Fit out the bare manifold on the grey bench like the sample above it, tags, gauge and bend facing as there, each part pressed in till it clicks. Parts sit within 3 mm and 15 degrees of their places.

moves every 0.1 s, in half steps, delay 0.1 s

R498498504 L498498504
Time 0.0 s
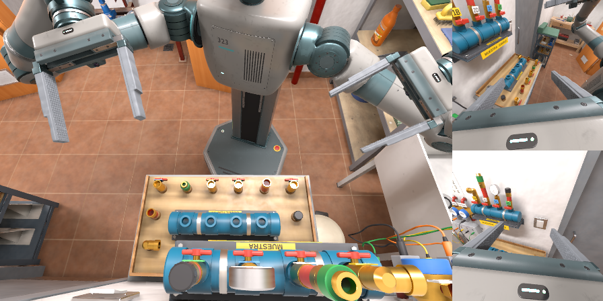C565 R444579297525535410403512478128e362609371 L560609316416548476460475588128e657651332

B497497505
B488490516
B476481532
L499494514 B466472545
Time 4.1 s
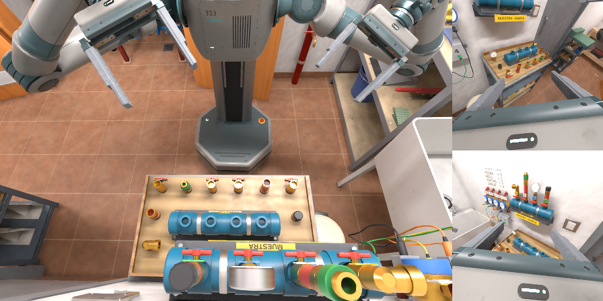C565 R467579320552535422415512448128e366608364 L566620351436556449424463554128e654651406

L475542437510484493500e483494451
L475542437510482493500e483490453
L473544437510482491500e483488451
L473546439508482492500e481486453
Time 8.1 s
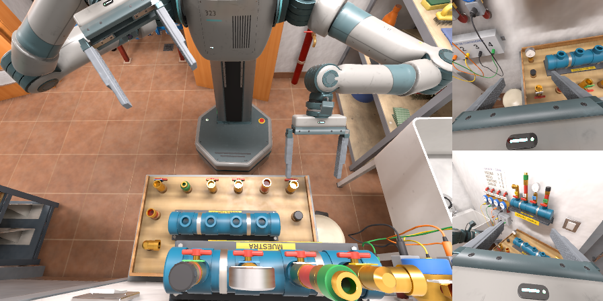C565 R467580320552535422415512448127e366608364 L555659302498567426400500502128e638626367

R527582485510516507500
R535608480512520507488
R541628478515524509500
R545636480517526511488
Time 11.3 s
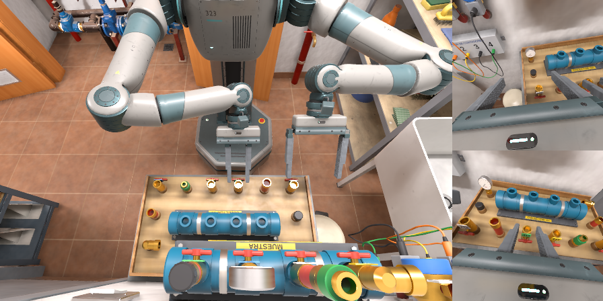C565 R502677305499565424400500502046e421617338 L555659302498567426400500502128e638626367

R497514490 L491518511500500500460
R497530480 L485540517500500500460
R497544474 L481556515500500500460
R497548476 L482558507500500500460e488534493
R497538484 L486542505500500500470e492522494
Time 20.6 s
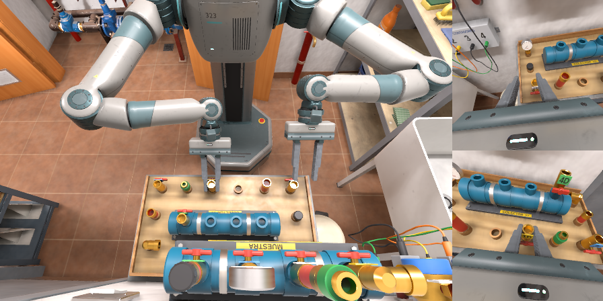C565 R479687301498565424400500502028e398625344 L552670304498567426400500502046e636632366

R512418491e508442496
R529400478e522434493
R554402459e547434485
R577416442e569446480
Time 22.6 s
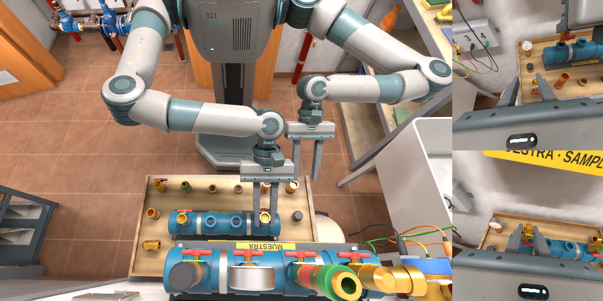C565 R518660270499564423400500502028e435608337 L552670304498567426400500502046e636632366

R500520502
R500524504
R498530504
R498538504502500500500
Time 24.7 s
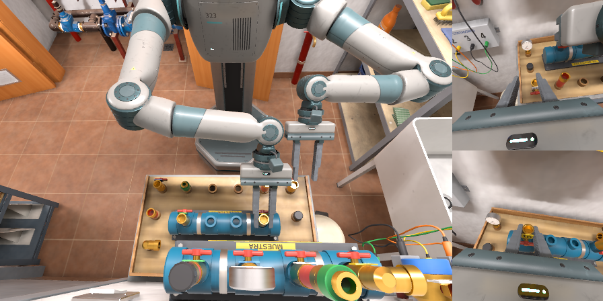C565 R518667270498564424400500502033e436613337 L552670304498567426400500502046e636632366

R496500504500500500500 L472540498
R497480518 L482530495
R496454538
R485426555
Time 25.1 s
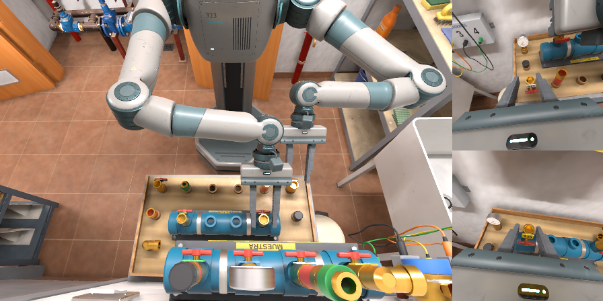C565 R518667270498564424400500502046e436613337 L548676303498567426400500502046e632637363

R467412562e460442508
R431432558500498500500e429450512
R399462550
R374500541
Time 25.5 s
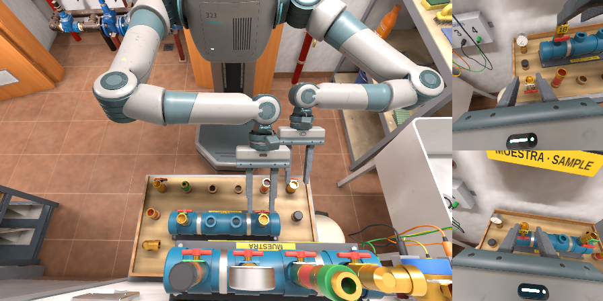C565 R514655279499564423400500502046e431605338 L547677303498567426400499502046e632638363

R365522531500498500500
R361536528500496500500 L498498502
R363542525e364528537
R363542525e364524545
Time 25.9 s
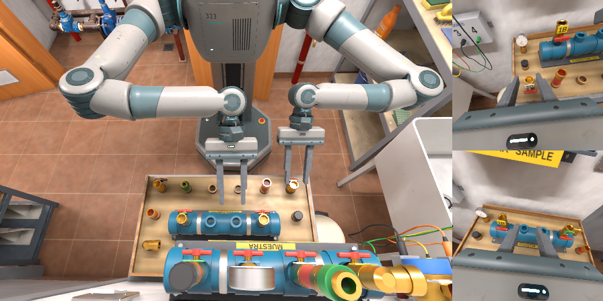C565 R494657284500564423400500500046e410606341 L547677303498567426400500502046e632638363

R361544526502498500500e365524555
R363544525e369528561
R361542526502498502500e366530571
R363542525500496502500e372530579
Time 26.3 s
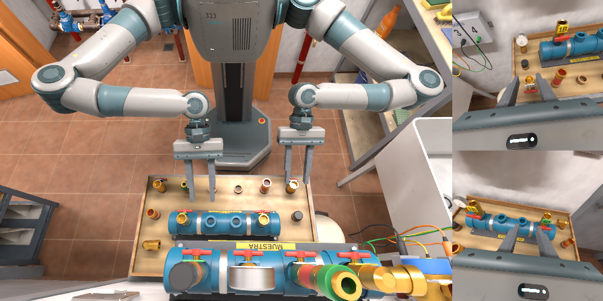C565 R473664287501564423400501499046e388610349 L547677303498567426400500502046e632638363

R363542525e373532589
R363544523500496500500e381532597
R365542519e385528602
R374538499500498500500e405522593
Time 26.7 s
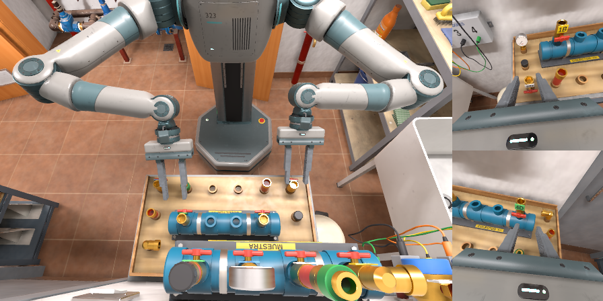C565 R451671291503564423400500497046e368614363 L547677303498567426400500502046e632638363

R391536478500498500500
R424532460500498500500
R457528454
R484518465
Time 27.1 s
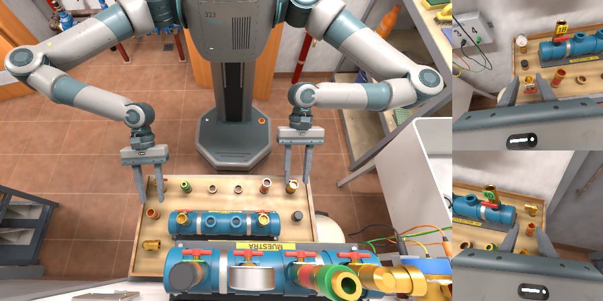C565 R433677289504564423400500495046e355618376 L547677303498567426400500502046e632637363

hold
hold
R500498500
hold
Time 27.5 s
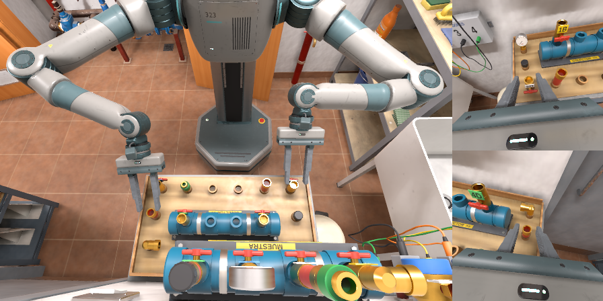C565 R431679284504564424400500495046e355619376 L547677303498567426400500502046e632637363

hold
hold
hold
R502498502
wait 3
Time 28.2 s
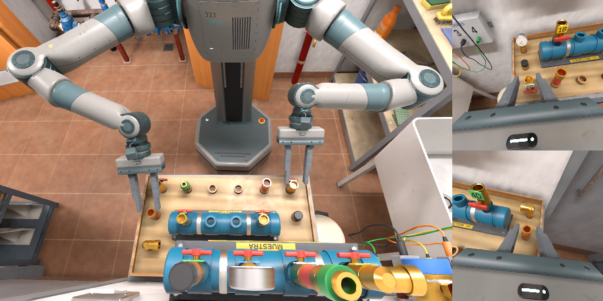C565 R431679284504564423400500495046e355619375 L547677303498567426400500502046e632637363

L498514494
L495532486
L495548482
L497550480
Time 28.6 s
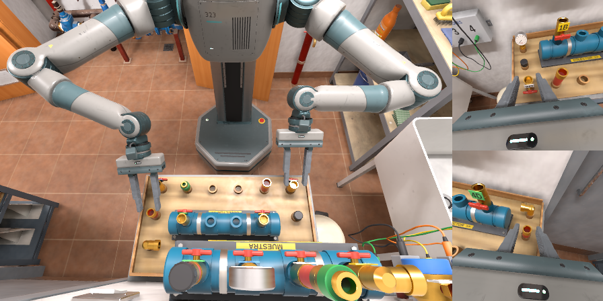C565 R431679284504564423400500495046e355619375 L547680302498567426400500502046e632639363

L499538486
L500522494
L500510498
hold
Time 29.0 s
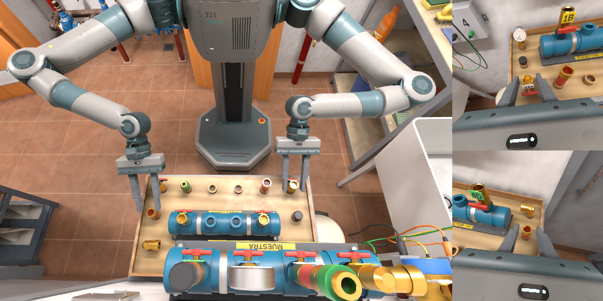C565 R431679284504564423400500495046e355619375 L546686300498567426400500502046e631643363

hold
L500498502500500500460
L500498502500500500460
L500498502500500500463
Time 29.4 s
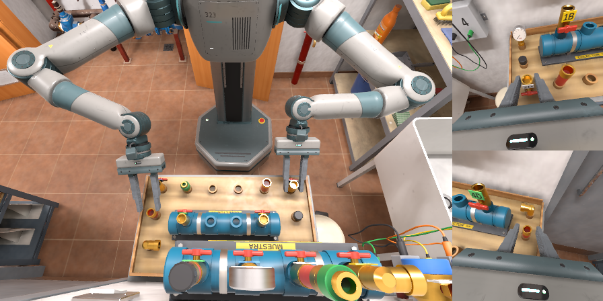C565 R431679284504564423400500495046e355619375 L546686299498567426400500502027e631643364

hold
L500494502
L500474502e498482492
L498448502e499468488
L492416498e491454478
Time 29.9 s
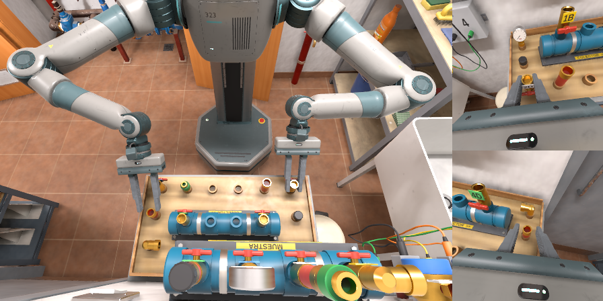C565 R431679284504564423400500495046e355619375 L546685299498567426400500502028e631642363

L480392495e480442467
L457388484e457440448
R500498502 L432394474
L408414461
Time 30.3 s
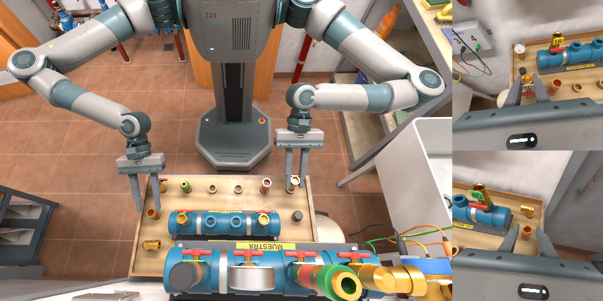C565 R431679284504564423400500495046e355620375 L543670298498567426400500502028e629634359

L391430456
L381444452
L377452451e378472428
L377456449498500500500
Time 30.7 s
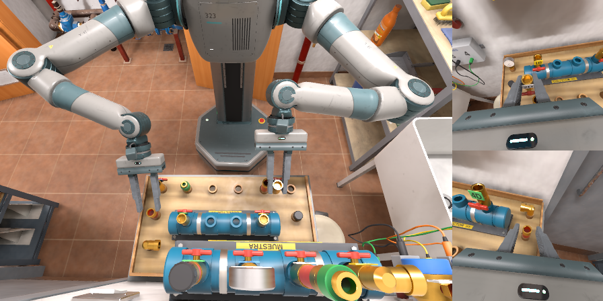C565 R431679284504564423400500495046e355620375 L526659290498567426400500502028e613628346

L379456446
L383460440
L392466434
L424490430
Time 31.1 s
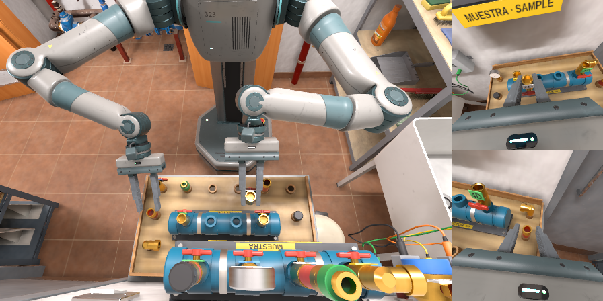C565 R431679284504564423400500495046e355619375 L506653281499567426400500502028e593624336

L456518434
L485540451
L498548472
L503540490
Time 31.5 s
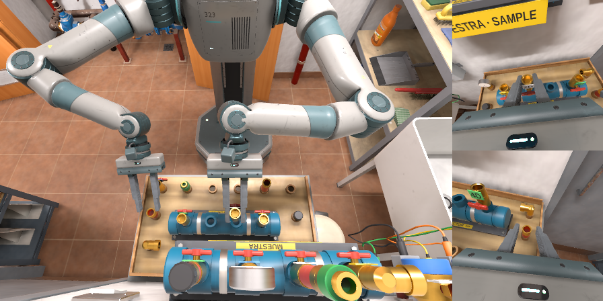C565 R431679284504564423400500495046e355619375 L498655271499567426400500502028e582624333

L504526498
hold
hold
hold
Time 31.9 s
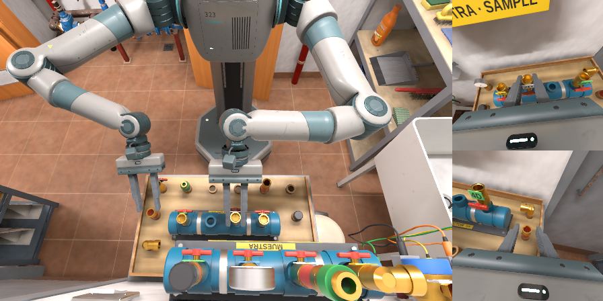C565 R431679284504564423400500495046e355619375 L499660270498567426400500502028e583628334

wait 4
L504496504
hold
hold
hold
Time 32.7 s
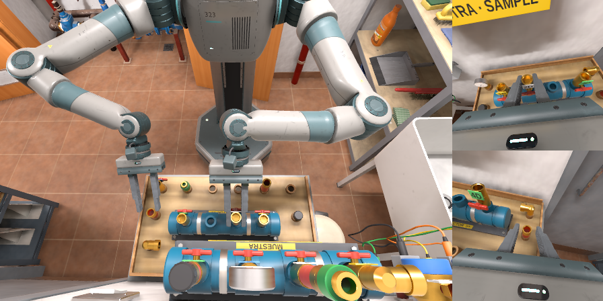C565 R431679284504564423400500495046e355619375 L499660270498567426400500502028e583628334

hold
L504504502
L504512504
L504520504e500506500
L502524504e500508500
L502530504e502518502
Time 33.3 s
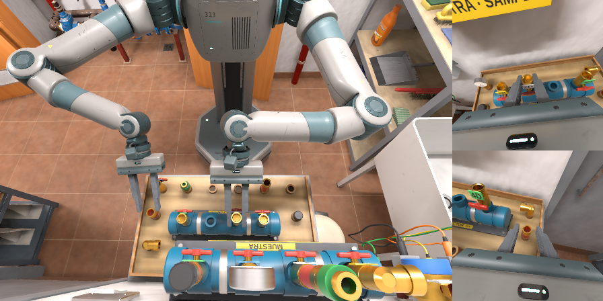C565 R431679284504564423400500495046e355619375 L499662270499567426400500502028e583629334

L502536504502500500500e498524502
L504556504506500500500e500534504
L504568504e498536504
L504564506508500498500
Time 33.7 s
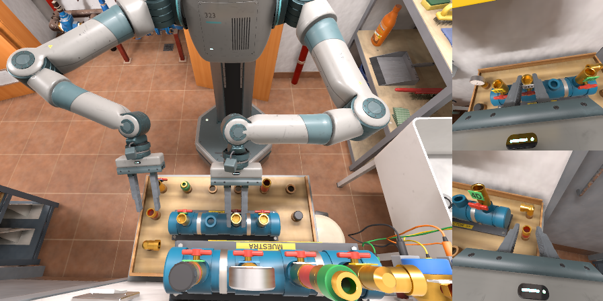C565 R431679284504564423400500495046e355619375 L499666270498566425400499502028e584631334

L504552506508500498500
L504528504506500498500
L504504504504500498500
L504496504
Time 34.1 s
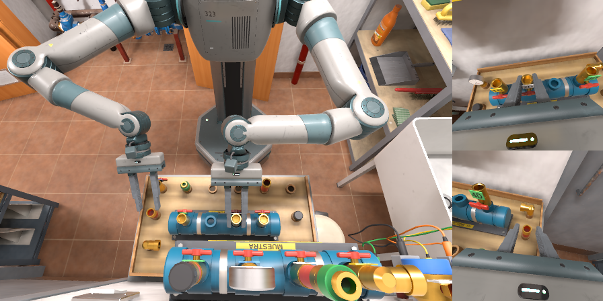C565 R431679284504564423400500495046e355620375 L499667270498566425400499502028e584632334

L504492504502500498500
hold
L504490506
hold
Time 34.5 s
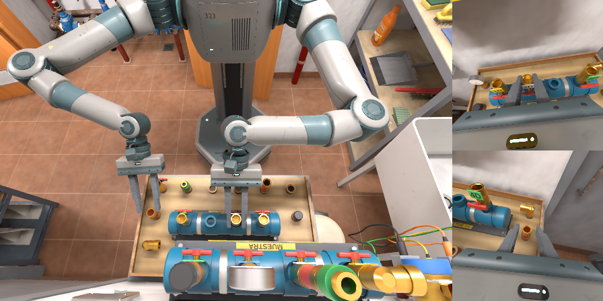C565 R431680284504564424400500495046e355620375 L499667270498567426400500502028e584631334

hold
R504510494 L504494504500500500518
R505522484 L502498502
R505538476e519518479
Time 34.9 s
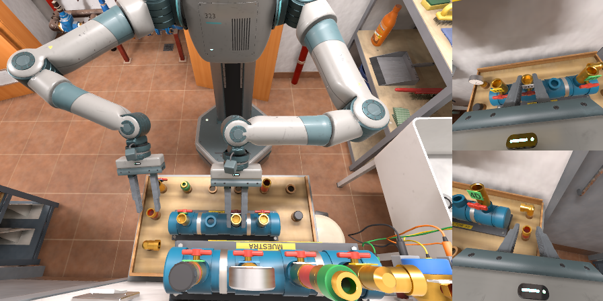C565 R431680283504564424400500495046e355620375 L499667270498567426400500502028e584631334

R505544476 L502494504
R505536484 L503474520
R504522492500500500460 L504454538
R502508498500500500460 L515442563
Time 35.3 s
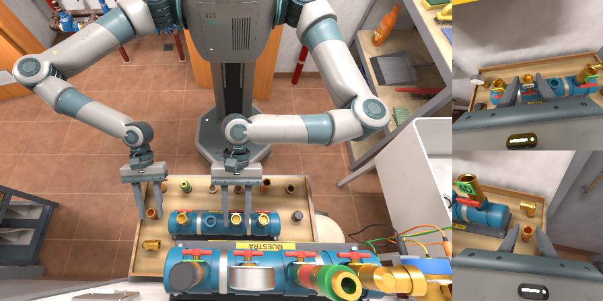C565 R432687279504564424400500495046e357623373 L499665271498567426400500502046e584631334

R502502502500500500460 L531446584
R502500502500500500490 L551470595500508500500e567488518
R502496502500500500490 L569502598500518500500e594502533
R502476502500500500490 L583530596500522500500
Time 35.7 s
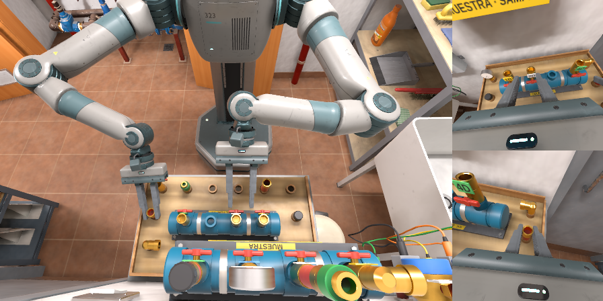C565 R432687279504564423400501495027e358623373 L504658284496566425400500504046e588627335

R502452502 L589548593502524500500
R504418500e500450500 L589556589502524500500
R508396500 L583558584502524498500
R520384497 L568556566
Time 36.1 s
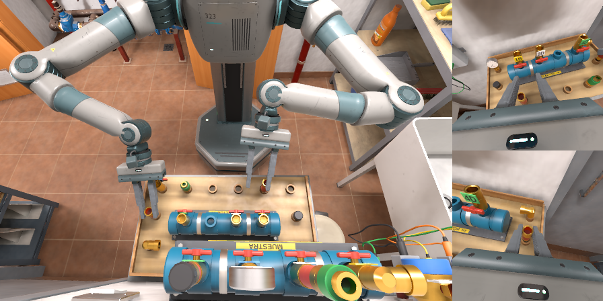C565 R432680279504564423400501495027e357620373 L517665298487566426402500517046e607631343

R536382494500498502500 L548548543500510500500
R555390487500494502500e534436470 L527532523
R573398482500492500500e550436459 L513518511
R591412477500490500500
